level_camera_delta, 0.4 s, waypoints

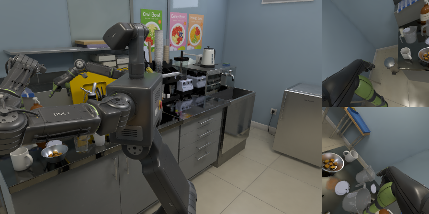R -607 395 1294, -30 95 8, -65 -15 -74, 71, tips 15 -12 123, 15 104 124, 6 43 74, -10 40 66, -22 39 59. L -532 317 742, 0 100 0, 99 0 -16, 96, tips 15 12 123, 21 -106 124, 4 -106 125, -13 -107 122, -28 -104 102. Base. Camera 707, 1 33 94, 100 -2 0

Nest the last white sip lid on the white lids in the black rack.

R467528468514471497501t500500500i500502499m500500500r500500500l500500500 L500500500 B500500500
